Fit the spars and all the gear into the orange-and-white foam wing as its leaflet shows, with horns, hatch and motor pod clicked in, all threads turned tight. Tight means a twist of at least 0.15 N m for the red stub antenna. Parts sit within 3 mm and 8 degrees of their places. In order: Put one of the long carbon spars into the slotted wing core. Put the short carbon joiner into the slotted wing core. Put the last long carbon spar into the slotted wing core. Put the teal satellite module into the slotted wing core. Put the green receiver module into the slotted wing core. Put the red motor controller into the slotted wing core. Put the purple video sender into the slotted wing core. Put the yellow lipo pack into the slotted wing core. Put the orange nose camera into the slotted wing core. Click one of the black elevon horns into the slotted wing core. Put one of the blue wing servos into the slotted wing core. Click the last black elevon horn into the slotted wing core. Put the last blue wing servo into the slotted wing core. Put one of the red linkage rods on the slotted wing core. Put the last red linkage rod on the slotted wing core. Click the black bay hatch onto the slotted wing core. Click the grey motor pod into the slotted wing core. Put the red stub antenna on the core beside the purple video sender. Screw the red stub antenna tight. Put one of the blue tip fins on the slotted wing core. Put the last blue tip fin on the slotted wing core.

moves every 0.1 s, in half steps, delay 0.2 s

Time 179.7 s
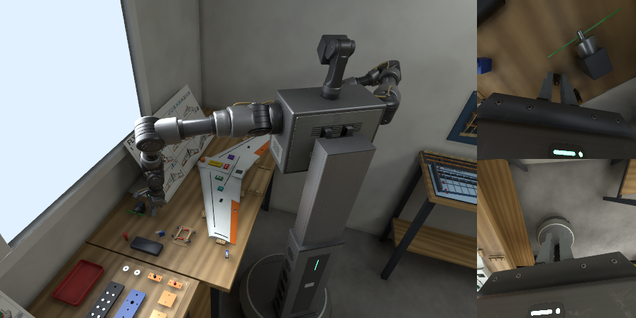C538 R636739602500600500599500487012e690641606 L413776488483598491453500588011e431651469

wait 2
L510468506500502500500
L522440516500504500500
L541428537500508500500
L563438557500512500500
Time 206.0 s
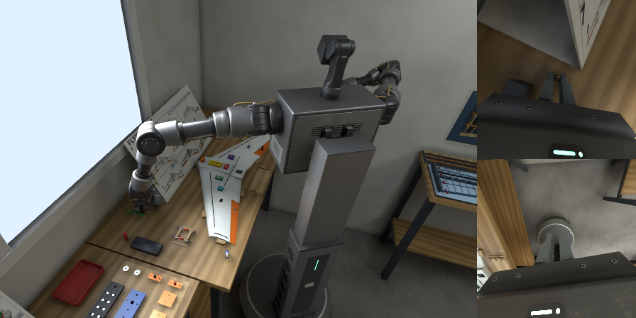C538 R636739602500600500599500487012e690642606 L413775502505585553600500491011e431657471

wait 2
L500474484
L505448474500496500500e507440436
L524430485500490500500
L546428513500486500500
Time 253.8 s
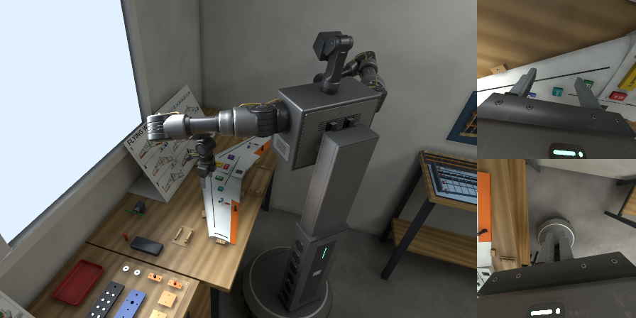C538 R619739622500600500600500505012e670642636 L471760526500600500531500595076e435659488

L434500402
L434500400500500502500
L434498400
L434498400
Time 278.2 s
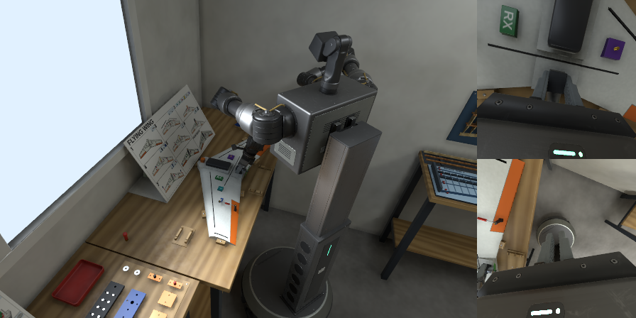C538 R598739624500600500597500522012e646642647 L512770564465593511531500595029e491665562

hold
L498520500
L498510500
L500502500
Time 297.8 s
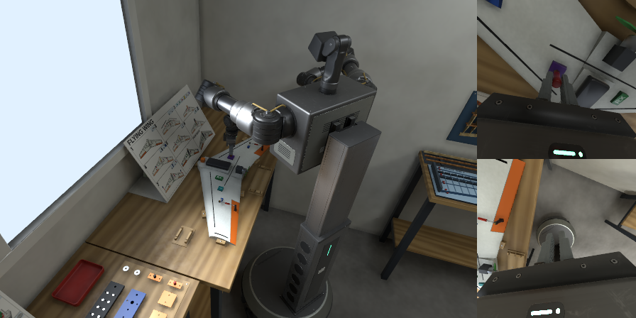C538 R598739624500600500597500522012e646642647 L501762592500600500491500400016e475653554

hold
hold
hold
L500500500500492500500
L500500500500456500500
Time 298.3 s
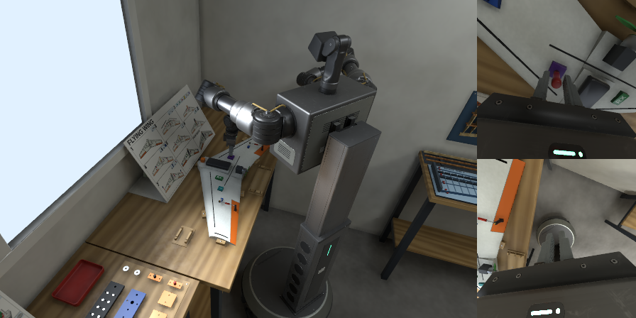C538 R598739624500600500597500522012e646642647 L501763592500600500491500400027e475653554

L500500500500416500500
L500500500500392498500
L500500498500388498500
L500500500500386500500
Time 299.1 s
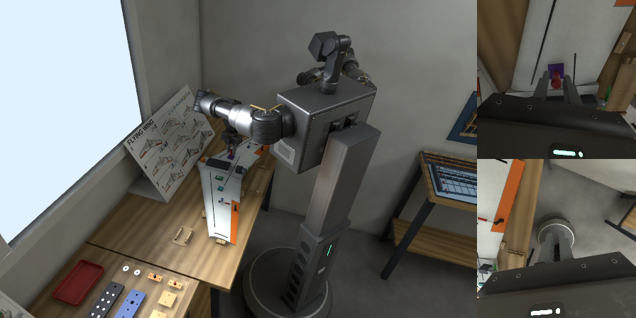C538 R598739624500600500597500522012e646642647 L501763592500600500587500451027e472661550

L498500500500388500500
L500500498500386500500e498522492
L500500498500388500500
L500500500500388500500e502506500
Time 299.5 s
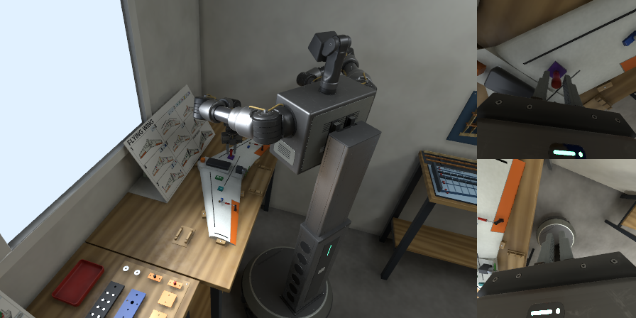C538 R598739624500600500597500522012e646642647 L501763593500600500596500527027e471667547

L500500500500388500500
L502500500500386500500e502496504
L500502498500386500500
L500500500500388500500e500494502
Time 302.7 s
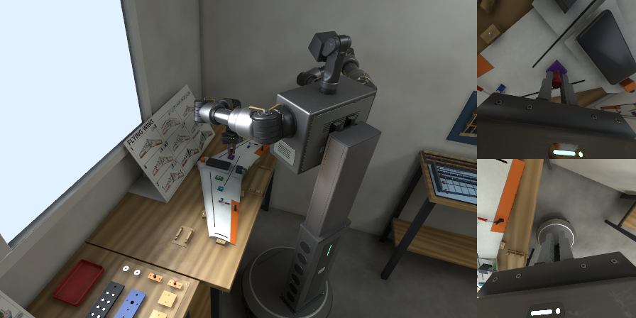C538 R598739624500600500597500522012e646642647 L501763593500600500403500474016e471670547

L500502500500616500500e504468514
L500502500500616500500
L500502500500618500500
L500502500500618502500
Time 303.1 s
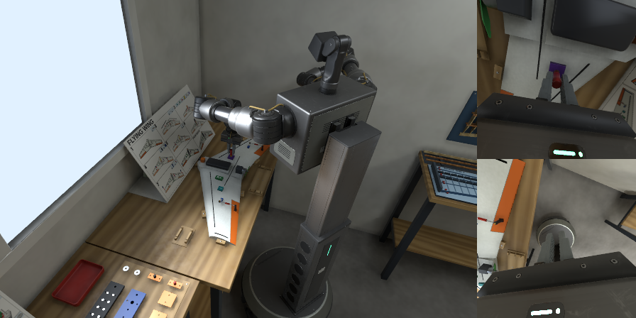C538 R598739624500600500597500522012e646642647 L501763593500600500409500541016e471666548

L500502500500618502500
L500502500500616500500e510468514
L500502500500618500500
L500502500500616502500
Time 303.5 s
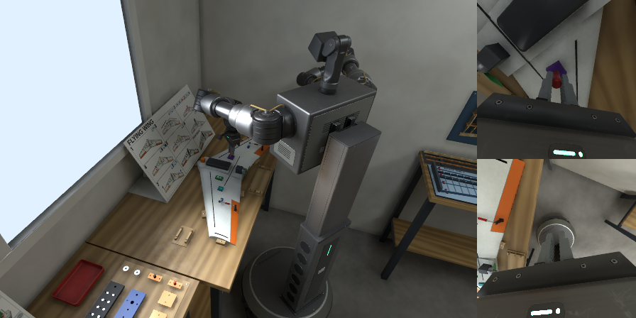C538 R598739624500600500597500522012e646642647 L501763593500600500466500594016e472660551

L500502500500618502500
L500502500500618500500e508486508
L498502500500616500500e500500500
L498502500500618500500e500502500
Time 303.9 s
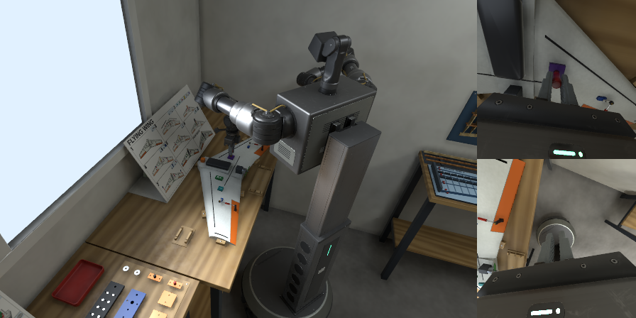C538 R598739624500600500597500522012e646642647 L501763592500600500545500589016e475654554

L500500500500618500500e502500502
L500500500502618500500e500502502
L500500500502618500500e500500502
L500500502500618500500e502500502
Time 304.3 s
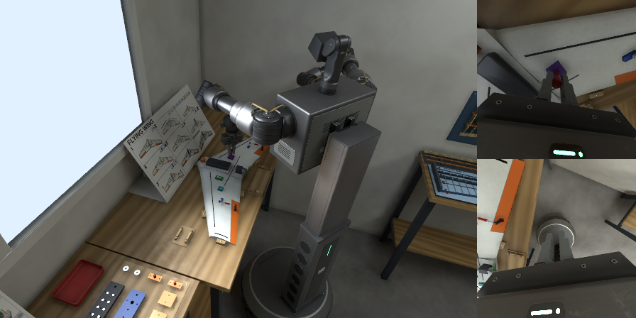C538 R598739624500600500597500522012e646642647 L501763592500600500596500530016e475653554

L500500502500618500500e500506500
L500500502500618500500
L500500500502618500500e498502500
L500500500502616500500e498502500
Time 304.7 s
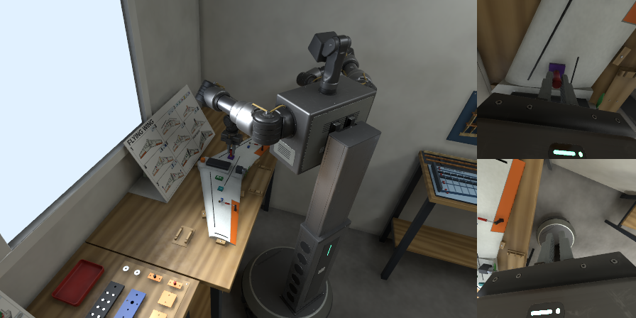C538 R598739624500600500597500522012e646642647 L501763592500600499587500451016e475654554

L500500500500616500500e498502498
L500500500500616500500
L500500500500608500500
L500500500500574500500
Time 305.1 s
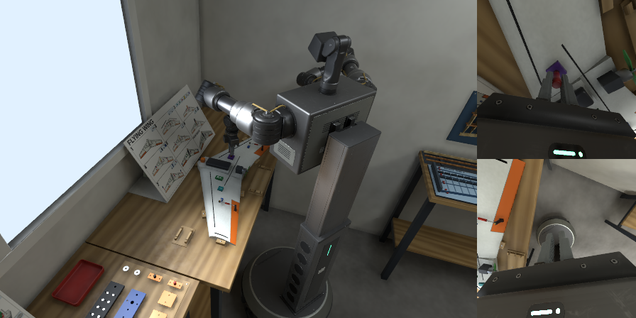C538 R598739624500600500597500522012e646642646 L501763592500600500535500406016e475653554

hold
hold
hold
L500500500502500500511
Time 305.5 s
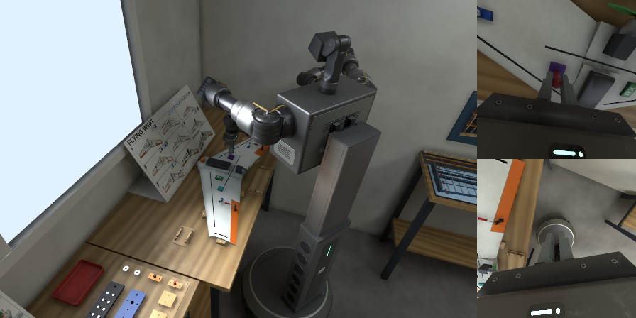C538 R598739624500600500597500522012e646642647 L501763592500600500474500403016e477650556

hold
L500500500500500500500
hold
L500500500500476500500
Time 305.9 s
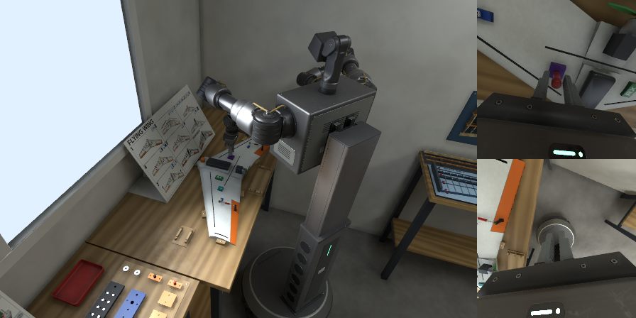C538 R598739624500600500597500522012e646642647 L501763592500600500474500404027e477650555

L500500500500434500500
L500500500500400500500
L500500498500386500500
L500500498500384500500
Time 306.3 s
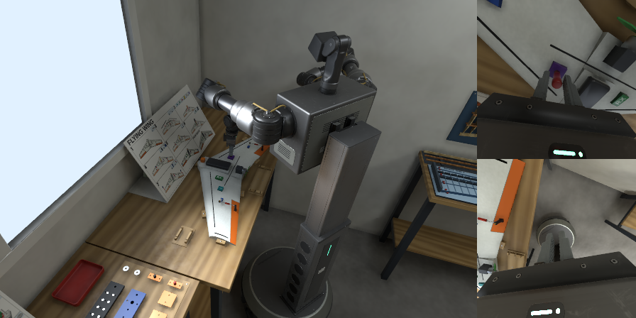C538 R598739624500600500597500522012e646642647 L501763593500600500492500400027e476652555

L500500500500382500500
L500500500500382500500
L500502500500384500500
L500500500502386500500
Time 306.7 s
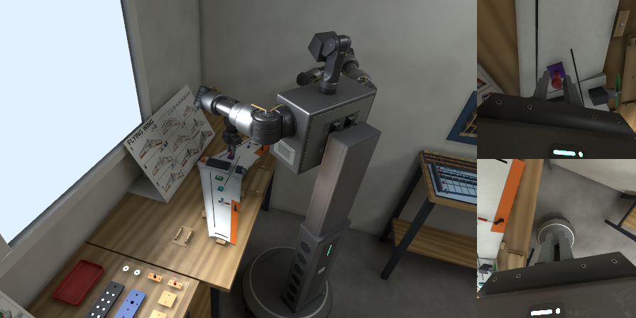C538 R598739624500600500597500522012e646642646 L501763593500600500573500432027e473658552

L500500500502384500500
L500500498500384500500
L500500500500384500500
L502500500500384500500e498522490
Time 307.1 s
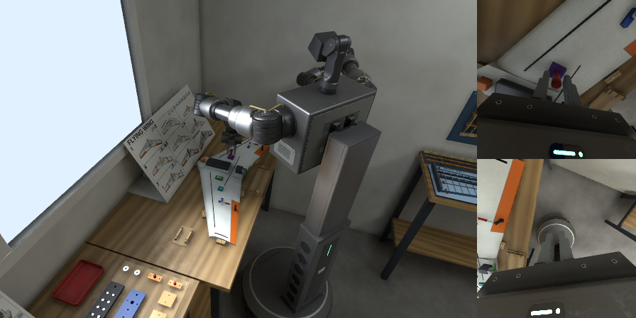C538 R598739624500600500597500522012e646642646 L501763593500600500600500504027e471664549

L500500500500386500500
L500500500500384500500e500510496
L500502498500384500500e500504498
L500500500500384500500e500494502
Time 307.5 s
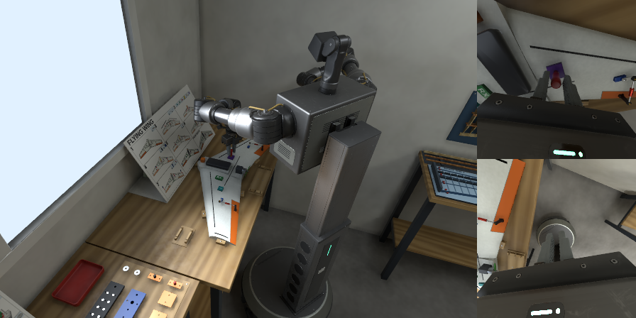C538 R598739624500600500597500522012e646642647 L501763593500600500567500574027e471669547

L500500500500384498500
L500498500500384498500e500498502
L500500498500382500500
L500498500500384500500e502494504
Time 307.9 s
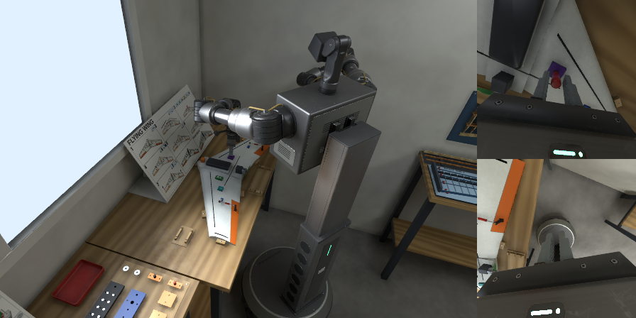C538 R598739624500600500597500522012e646642647 L501763593500600500504500600027e471670547

L500502498500382500500e500504498
L500498502500384500500e500494502
L500502500500382500500e500504498
L500500500500386500500e500498500
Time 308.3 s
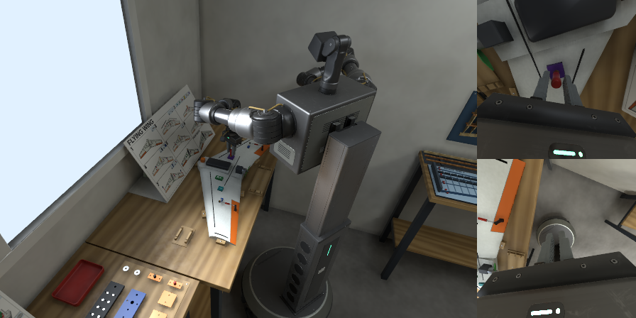C538 R598739624500600500597500522012e646642647 L501763593500600500424500565027e471670546

L500500498500384500500e500502498
L500498500500408500500e500498500
L500500500500450500500
hold
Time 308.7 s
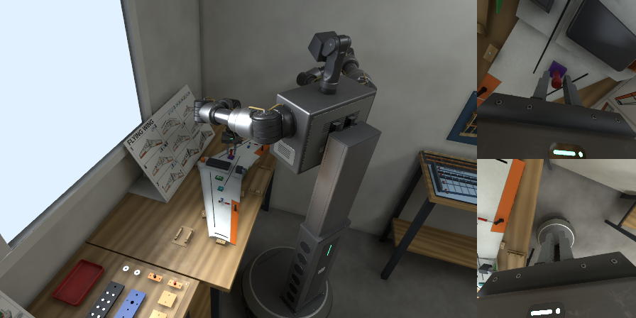C538 R598739624500600500597500522012e646642647 L501763593500600500400500491027e471670547

hold
L500500500500500500473
hold
hold
hold
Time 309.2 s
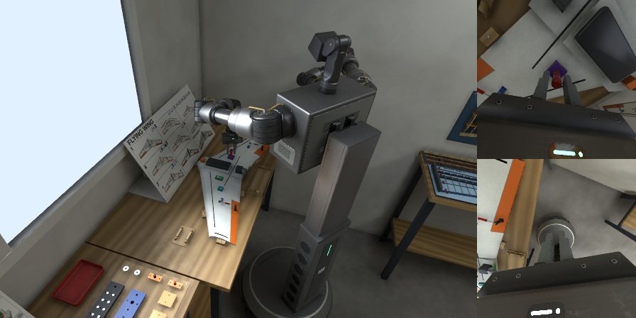C538 R598739624500600500597500522012e646642647 L501763593500600500402500478027e471670547

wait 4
L500502498
hold
hold
L500502500500544500500
L500502500500590500500
L500502500500616500500e502470512
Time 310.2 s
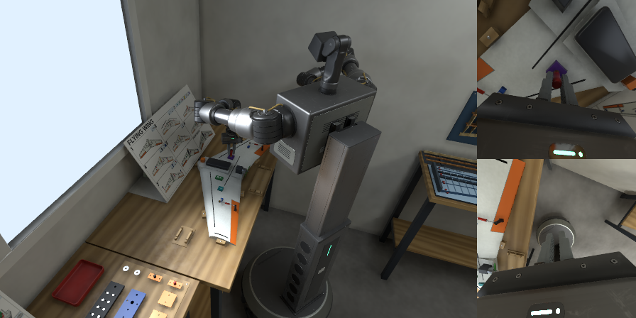C538 R598739624500600500597500522012e646642647 L501763593499600500402500478016e471670546

L500502500500618500500
L500502500500616500500
L500500500500616502500
L500500500500616502500e510468516
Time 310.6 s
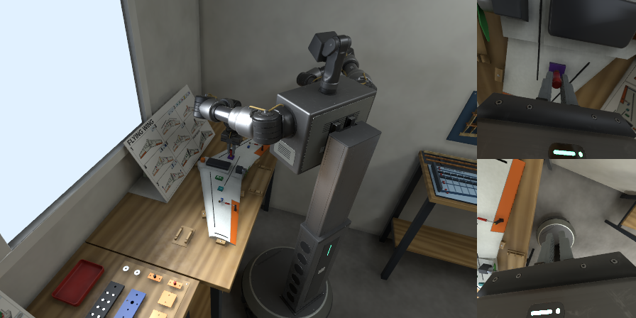C538 R598739624500600500597500522012e646642647 L501763593500600500407500536016e471666548

L500500500500618500500
L500500500500616500500
L500500500500616502500
L500500500500618502500e518466520
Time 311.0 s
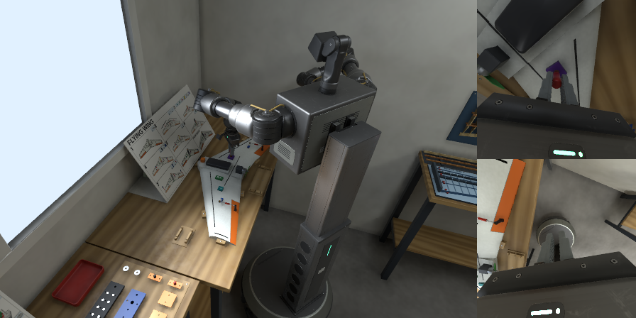C538 R598739624500600500597500522012e646642647 L501763593500600500471500596016e472660551

L498500500500618500500e510478512
L498500500500616500500
L498500500502616500500e500498502
L500500500502616500500e500496500
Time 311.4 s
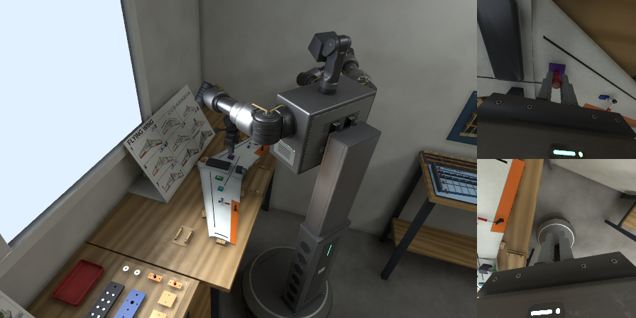C538 R598739624500600500597500522012e646642647 L501763592500600500549500587016e475654554

L500500502500616502500e502500500
L500500502500618502500e500502498
L500500502500618500500e500502500
L500500502500616500500e498502498
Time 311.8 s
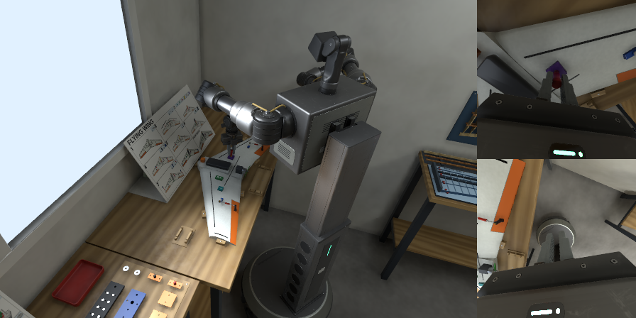C538 R598739624500600500597500522012e646642647 L501763592500600500594500535016e475653554

L500500502502616500500e496500496
L500500500502616500500e500498502
L500500500500618500500e500498500
L500500500500618500500e498502498
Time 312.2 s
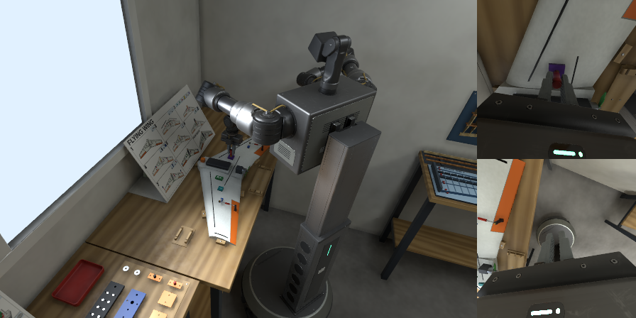C538 R598739624500600500597500522012e646642647 L501763592500600500585500448016e475654554

L500500500500618500500e498500498
L500500500500616500500
L500500500500610500500
L500500500500574500500
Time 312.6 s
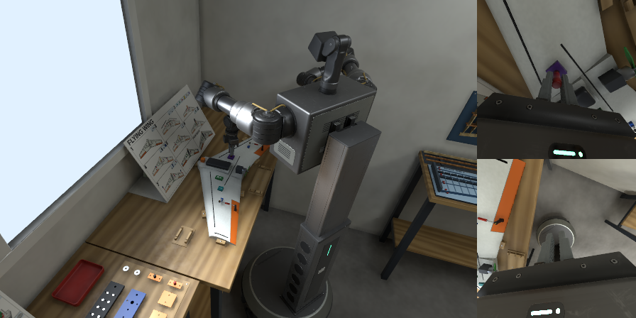C538 R598739624500600500597500522012e646642647 L501763592500600500522500402016e475654554

hold
hold
L502500500500500500500
hold
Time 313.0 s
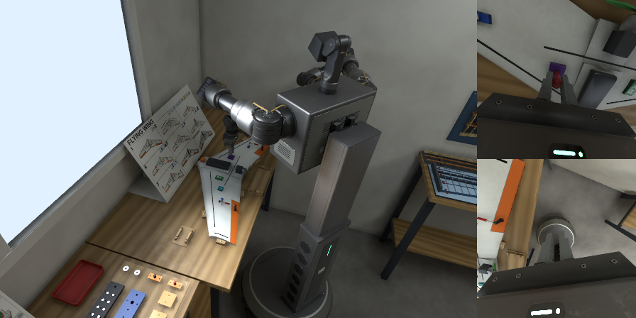C538 R598739624500600500597500522012e646642647 L501763593500600500470500405016e477651555

L502500500500500500511
hold
hold
hold
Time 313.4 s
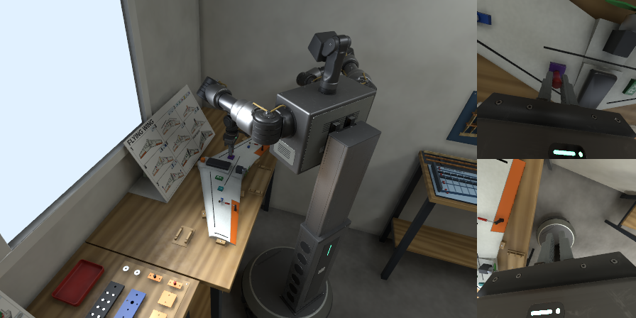C538 R598739624500600500597500522012e646642647 L501763593500600500470500405016e477651556

L498500498500476500500
L498500498500436500500
L498500500500402500500
L500500500500390498500
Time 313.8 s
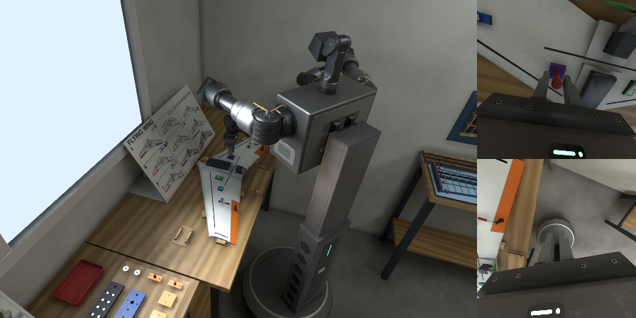C538 R598739624500600500597500522012e646642647 L502763593500600500474500403027e477651555

L500500500500386500500
L500500498500386500500
L502500500500386500500
L500500500500388500500
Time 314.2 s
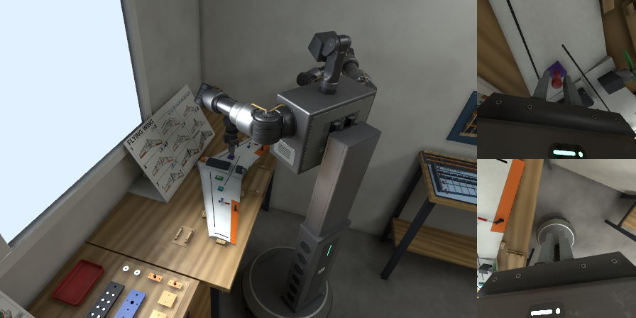C538 R598739624500600500597500522012e646642647 L501763593500600500544500410027e474657552

L500500500500388500500
L500500500500388500500
L500500498500386500500
L500500500500386500500e496522490
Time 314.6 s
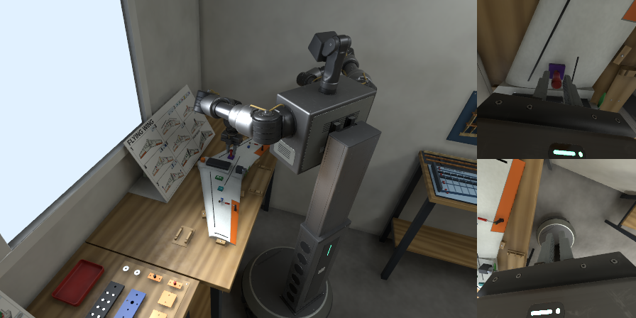C538 R598739624500600500597500522012e646642647 L501763593500600500594500467027e472663550

L500500500500386500500
L500500500500386500500
L500500498500386500500e498518492
L500500500500388500500e500506498
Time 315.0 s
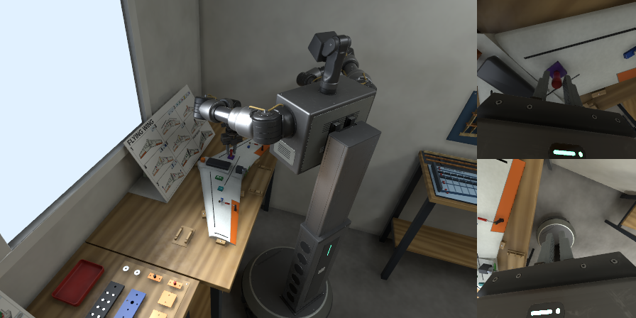C538 R598739624500600500597500522012e646642647 L501763593500600500590500543027e471668547

L500500500500388500500e502500502
L502500500500386500500e502500502
L500500500500388500500e500500500
L500500500500386500500e500500500
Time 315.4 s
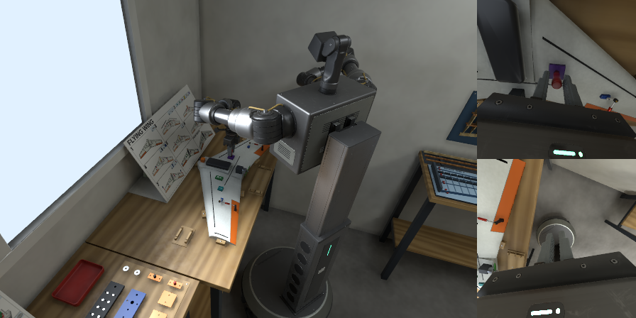C538 R598739624500600500597500522012e646642647 L501763593500600500533500594027e471670546

L500500500500386500500e500500500
L500500500500386500500e500500500
L500500500500386500500e500500500
L500500500500386500500e500502498
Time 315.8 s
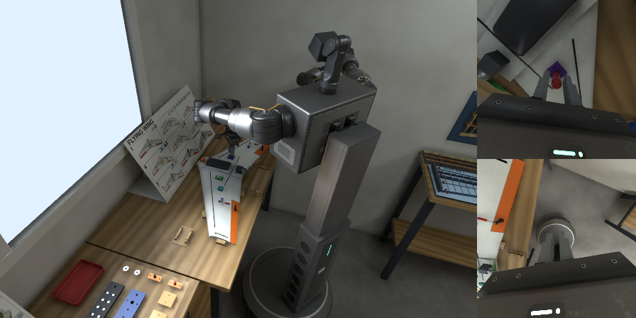C538 R598739624500600500597500522012e646642647 L501763593500600500458500591027e471670547

L500500500500386500500e500500498
L500500498500386500500e500498500
L500500500500410500500
L500498500500452498500
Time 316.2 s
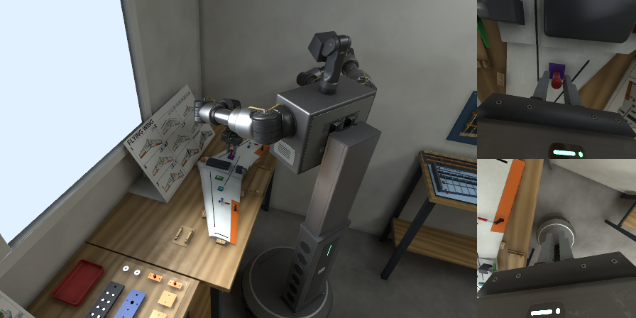C538 R598739624500600500597500522012e646642647 L501764593500600500406500535027e471670546

hold
hold
L502500500500502500473
hold
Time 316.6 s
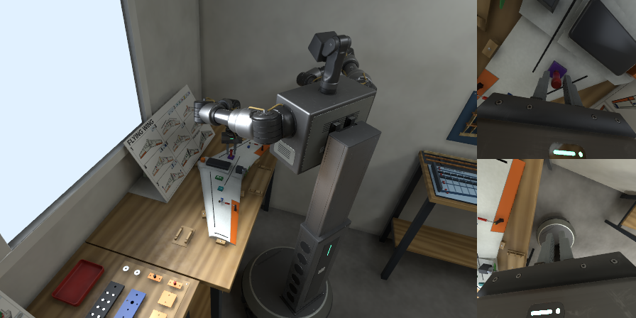C538 R598739624500600500597500522012e646642647 L501763593500600500400500494027e471671546

L500500500
hold
hold
hold
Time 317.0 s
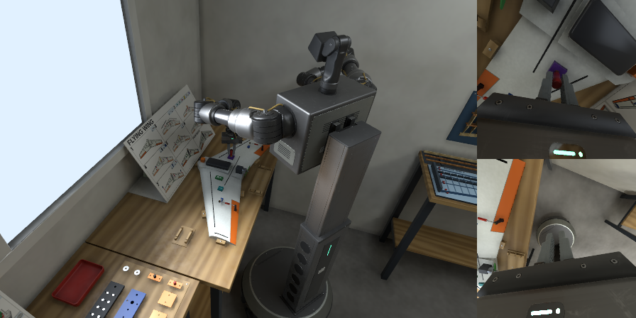C538 R598739624500600500597500522012e646642647 L501763593500600500400500495016e471671546

hold
L500502498
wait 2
L500502500500542502500
L500502500500586502500
L500502500500612502500e504474512
L500502500500612500500
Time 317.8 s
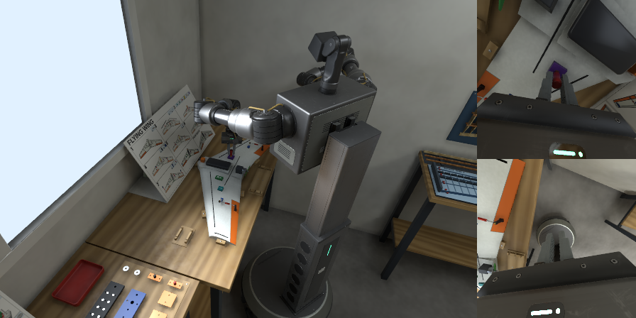C538 R598739624500600500597500522012e646642647 L501763593500600500400500503016e471671546

L500502500500612500500
L500502500500612500500e506470514
L500502500500614502500
L500502500500616502500
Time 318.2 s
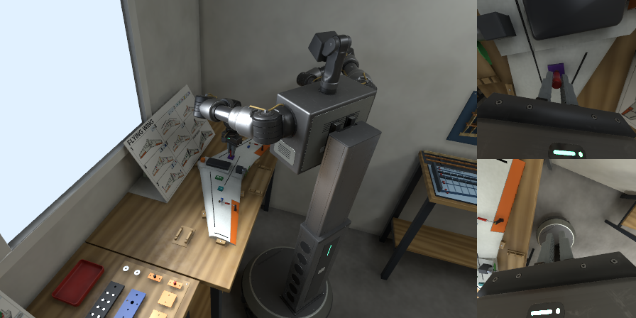C538 R598739624500600500597500522012e646642647 L501763593500600500430500572016e471666548

L500502500502614502500
L500502500500614500500e512468516
L500502500500614500500
L500502500500616500500
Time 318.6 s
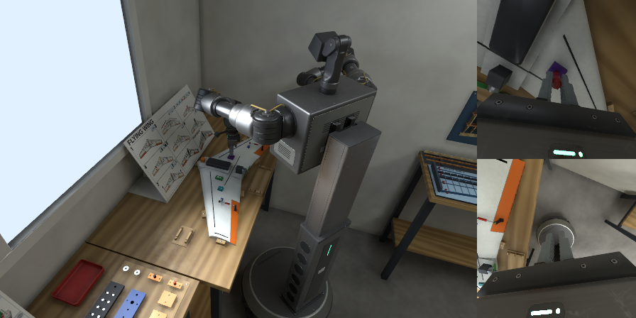C538 R598739624500600500597500522012e646642647 L501763592500600500501500600016e473660551

L500502500502614500500e506488508
L500502500500614500500e506492506
L500502500500612500500e502500502
L500502500500614500500e498500496
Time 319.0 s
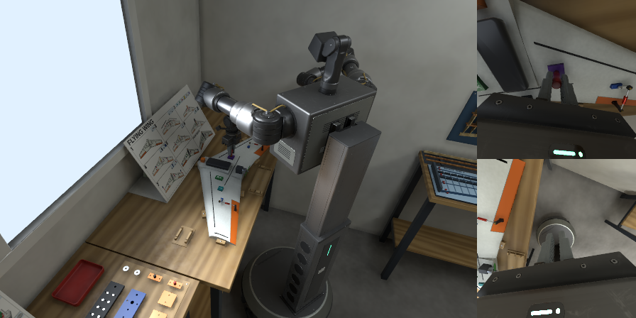C538 R598739624500600500597500522012e646642647 L501764592500600500571500570016e475654554

L500502500500612500500e498498496
L500502500500614500500e500502500
L500502500500614500500e500500500
L500502500500616500500e500500500
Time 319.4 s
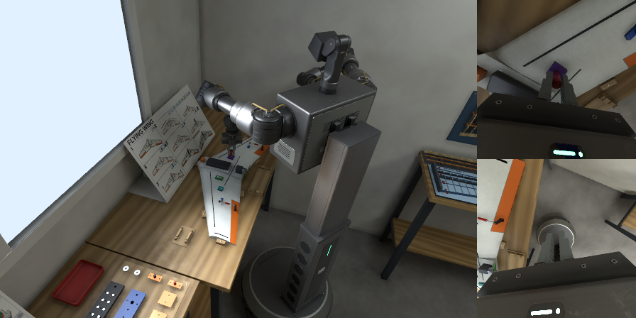C538 R598739624500600500597500522012e646642647 L501764593500600500600500500016e475654554

L500502500500616500500e500502500
L500500500500614500500e498502498
L500500500500616500500e498502498
L500500500500614500500e498504498
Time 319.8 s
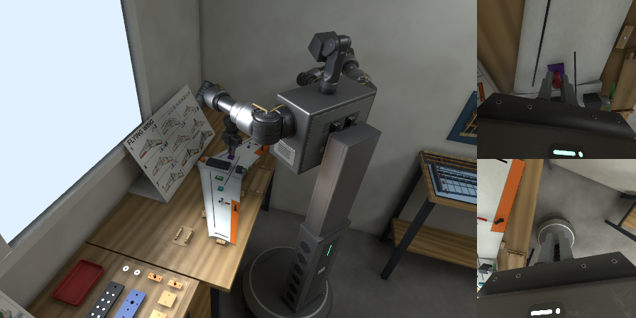C538 R598739624500600500597500522012e646642647 L501764592500600500572500430017e475654554

L500502500500614500500
L500502500500610500500e508490508
L500502500500572500500
L502500500500532500500
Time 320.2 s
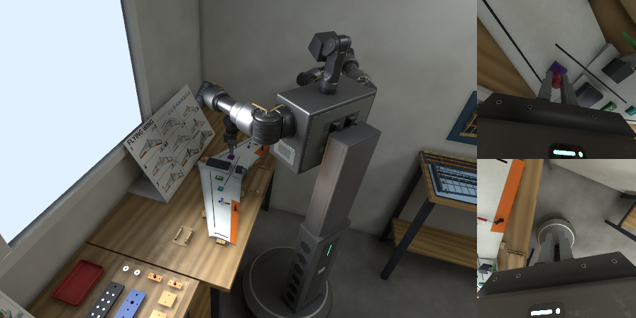C538 R598739624500600500597500522012e646642647 L501764593500600500512500401017e475654554

hold
hold
hold
L500500500500502500511
